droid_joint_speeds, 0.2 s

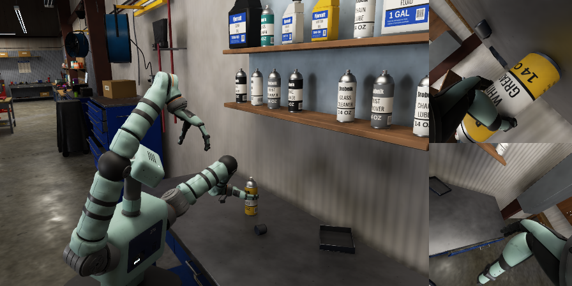R joints 170 29 -81 40 -141 164 158, 325 25 554, -7 0 -100, 100 0 -7, 81, tips 13 -10 103, 18 89 104, 3 90 105. L joints 123 81 121 101 80 133 -93, 234 737 106, 51 84 -17, -85 52 0, 51, tips 13 -8 104, 18 -73 105, 4 -71 105. Torso joints 197. Camera 885 -862 808, -47 85 -23, 88 47 -3

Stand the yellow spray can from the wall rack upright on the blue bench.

[0.00, -0.02, -0.01, -0.03, 0.00, 0.00, -0.01, 0.00, 0.000, 0.000, 0.000, 0.000, 0.000, 0.000, 0.000, 0.000, 0.000, -0.02, 0.01, 0.03, -0.02, 0.02, -0.02, 0.02, 0.36, 0.000, 0.068, 0.004, 0.002, -0.047, 0.000, 0.001, -0.026, 0.005, 0.000]
